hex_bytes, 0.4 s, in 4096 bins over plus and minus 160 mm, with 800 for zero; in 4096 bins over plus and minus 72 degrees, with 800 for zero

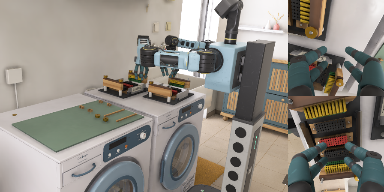R 188 423 1804, 0 100 0, -72 1 69, 37, tips 18 -27 131, 19 26 131, -19 26 131, -19 -26 131. L 7 422 1700, 0 100 -1, -37 -1 -93, 37, tips 18 27 131, 19 -26 131, -19 -27 131, -19 26 131. Base. Camera 1420, 2 30 95, 100 -6 0

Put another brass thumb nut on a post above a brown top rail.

7E7802805800800800AC38008008008008008008008008008008008008067E97FD8007FE800AC780080080080080080080080080080080080080B95B80D
